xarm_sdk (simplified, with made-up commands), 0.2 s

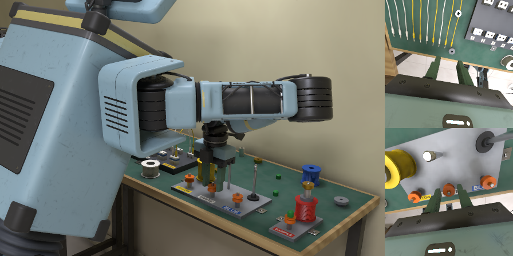R 363 -176 48, 0 0 -100, 2 -100 0, 39. L 360 365 161, -1 0 -100, 0 -100 0, 39. Base. Camera -593 -968 605, 70 64 -30, 68 -73 3
right.set_servo_cartesian([362.6, -175.7, 47.9, -179.8, 0.0, 0.9])
right.set_gripper_position(299)
left.set_servo_cartesian([360.1, 364.6, 160.6, -179.8, 0.3, 0.1])
left.set_gripper_position(305)
base.move(0.0, 0.0, 0.0)

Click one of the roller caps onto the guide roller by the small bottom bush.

right.set_servo_cartesian([365.9, -177.4, 80.9, -179.8, -0.1, 1.1])
left.set_servo_cartesian([360.0, 364.7, 160.6, -179.8, 0.2, 0.1])
base.move(-0.2, -0.1, 0.0)
